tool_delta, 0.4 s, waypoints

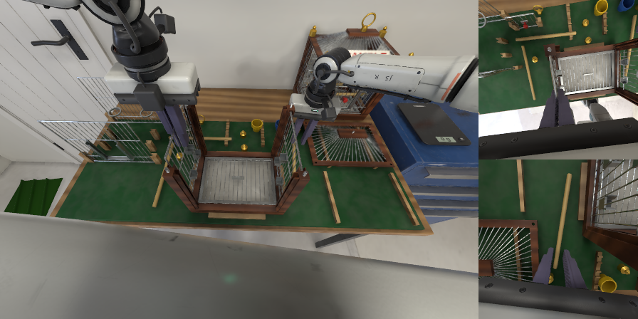R 206 472 387, 0 100 0, -99 0 16, 23. L -133 312 256, 1 100 0, 100 -1 -3, 3. Base. Head 7 57. Camera 1349, 0 84 54, 100 0 0

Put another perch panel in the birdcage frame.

R500500500 L500500529500499500497 B500500500 E500500
